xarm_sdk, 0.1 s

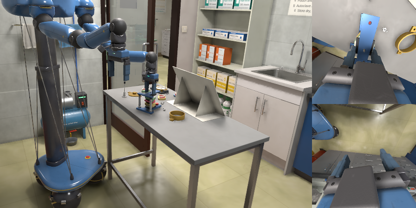R 707 -447 343, 0 0 -100, 94 -35 0, 94. L 689 25 134, 0 0 -100, 95 -31 0, 48. Base. Camera 1282 -1526 648, -31 89 -34, 94 35 4
right.set_servo_cartesian([707.3, -447.5, 342.6, 179.9, 0.0, 69.5])
right.set_gripper_position(850)
left.set_servo_cartesian([688.5, 24.6, 133.6, -179.9, 0.1, 72.1])
left.set_gripper_position(436)
base.move(0.0, 0.0, 0.0)

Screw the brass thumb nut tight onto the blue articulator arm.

left.set_servo_cartesian([681.4, 49.4, 142.3, -179.8, 0.1, 72.1])
base.move(0.1, -0.1, 0.0)
